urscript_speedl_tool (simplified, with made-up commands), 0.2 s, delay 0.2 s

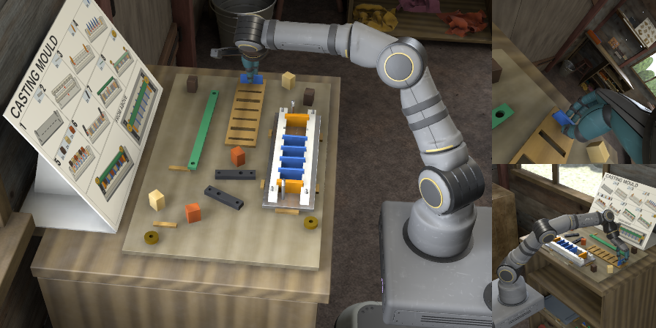R 4 1068 1426, 0 100 0, 13 0 99, 12, tips 13 27 104, 20 52 105, 5 52 105. Base. Camera 1112, -1 69 73, 100 1 0

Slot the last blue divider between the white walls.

speedl(in_tool([0.000, 0.000, 0.000, 0.00, 0.00, 0.00]), a=5)
rq_move(254)
set_thumb([0.000, 0.019, 0.000])
set_index([0.000, -0.021, 0.001])
set_middle([0.000, -0.020, 0.001])
set_base([0.000, 0.000, 0.00])
